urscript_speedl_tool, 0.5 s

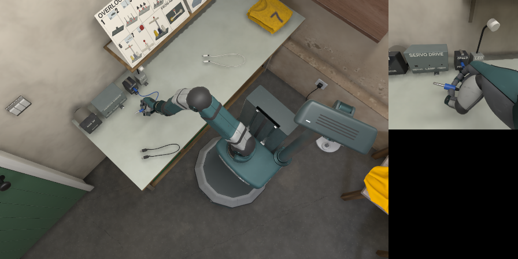R -321 1507 598, -56 79 -24, -35 4 94, 3, tips 18 33 107, 18 57 108, 7 44 64. Base. Camera 1583, -2 95 31, 100 2 0

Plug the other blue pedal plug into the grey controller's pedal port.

speedl(in_tool([0.081, 0.031, -0.029, 0.14, 0.35, 1.01]), a=5)
rq_move(254)
set_thumb([-0.002, 0.004, -0.002])
set_index([-0.001, -0.003, -0.001])
set_middle([0.000, 0.000, -0.002])
set_base([0.000, 0.000, 0.000])
